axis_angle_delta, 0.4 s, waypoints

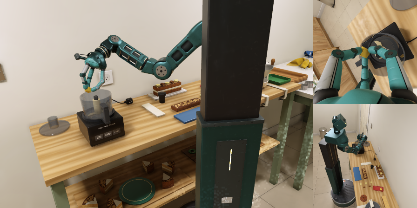R 84 567 254, -42 33 -85, 67 -52 -53, 21, tips 0 -17 151, 17 10 152, -17 10 152. Base. Camera -960 299 619, 91 -2 -41, -5 -100 -5

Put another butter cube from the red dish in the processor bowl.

position: -0.2 -0.1 -5.7; rotation: -0.74 -0.18 0.65 0.5; gripper: 0.6; thumb: 0.0 0.4 -0.2; index: -1.3 -0.3 -0.6; middle: 1.3 -0.5 -0.7
base: 0.0 0.0 0.0
